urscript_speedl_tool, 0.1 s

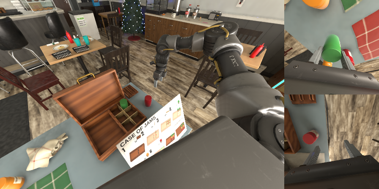R 126 493 557, 0 100 0, 58 0 82, 79. L -762 549 -92, -22 98 0, -3 0 -100, 56. Base. Head -26 49. Camera 673, 0 75 66, 100 0 0

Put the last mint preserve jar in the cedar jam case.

speedl(in_tool([0.000, 0.000, 0.000, 0.00, 0.00, 0.00]), a=5) # right
rq_move(71) # right
speedl(in_tool([0.015, -0.068, -0.156, 0.03, 0.02, 0.09]), a=5) # left
rq_move(147) # left
set_base([0.000, 0.000, 0.00])
set_head([0.00, 0.00])
